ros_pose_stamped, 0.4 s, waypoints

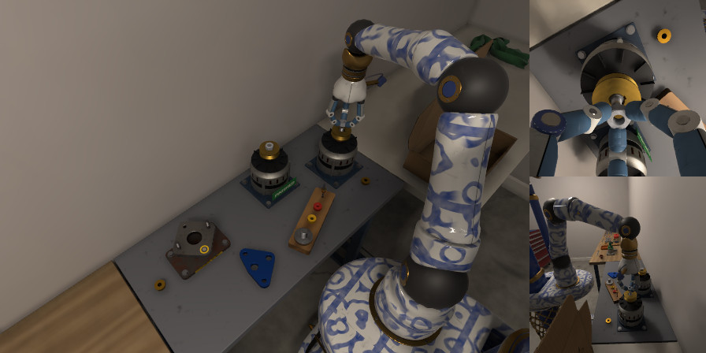R 458 -295 203, 0 0 -100, -49 87 0, 16, tips 0 -15 146, 14 8 146, -14 8 146. Base. Camera 106 391 836, 45 -46 -77, -73 -69 -2
pose: {position: {x: 0.4577, y: -0.2948, z: 0.2028}, orientation: {x: -0.255, y: 0.967, z: 0.001, w: 0.002}}
gripper: {position: 0.0161}
thumb: {thumb_x: 0.0000, thumb_y: -0.0152, thumb_z: 0.1458}
index: {index_x: 0.0144, index_y: 0.0082, index_z: 0.1457}
middle: {middle_x: -0.0143, middle_y: 0.0081, middle_z: 0.1458}
base: {forward: 0.0000, left: 0.0000, turn_left: 0.000}

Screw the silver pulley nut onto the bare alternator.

pose: {position: {x: 0.4582, y: -0.2966, z: 0.1907}, orientation: {x: -0.255, y: 0.967, z: -0.002, w: -0.002}}
gripper: {position: 0.0016}
thumb: {thumb_x: 0.0000, thumb_y: -0.0010, thumb_z: 0.1384}
index: {index_x: -0.0046, index_y: -0.0027, index_z: 0.1339}
middle: {middle_x: 0.0045, middle_y: -0.0028, middle_z: 0.1339}
